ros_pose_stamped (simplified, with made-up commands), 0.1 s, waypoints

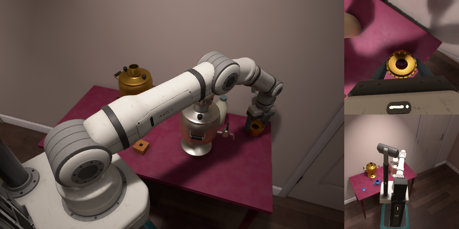R 777 -95 47, -1 0 -100, 90 -43 0, 76. Base. Camera 8 -346 785, 50 53 -69, 73 -68 1
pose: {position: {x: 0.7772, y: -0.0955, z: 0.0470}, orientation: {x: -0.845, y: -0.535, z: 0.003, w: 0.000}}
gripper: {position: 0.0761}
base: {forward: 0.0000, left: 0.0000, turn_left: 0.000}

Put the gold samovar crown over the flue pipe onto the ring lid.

pose: {position: {x: 0.7696, y: -0.0833, z: 0.0856}, orientation: {x: -0.845, y: -0.534, z: -0.002, w: 0.000}}
gripper: {position: 0.0667}
base: {forward: -0.0008, left: 0.0000, turn_left: 0.000}
